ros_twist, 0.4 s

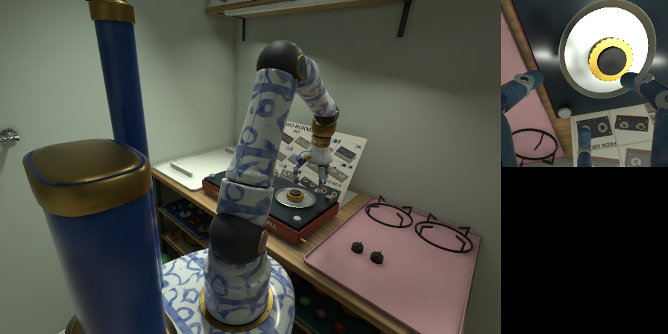R 514 104 140, 4 6 -100, 63 78 7, 98, tips 0 -61 147, 48 27 147, -48 28 147. Base. Camera -220 -291 527, 67 64 -38, 70 -71 4

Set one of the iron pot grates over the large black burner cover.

twist: {linear: {x: 0.056, y: -0.087, z: -0.015}, angular: {x: 0.12, y: -0.12, z: -0.03}}
gripper: {position: 0.068}
thumb: {thumb_x: 0.000, thumb_y: 0.026, thumb_z: 0.000}
index: {index_x: -0.029, index_y: -0.017, index_z: 0.000}
middle: {middle_x: 0.030, middle_y: -0.018, middle_z: 0.000}
cmd_vel: {linear: {x: 0.000, y: 0.000}, angular: {z: 0.000}}
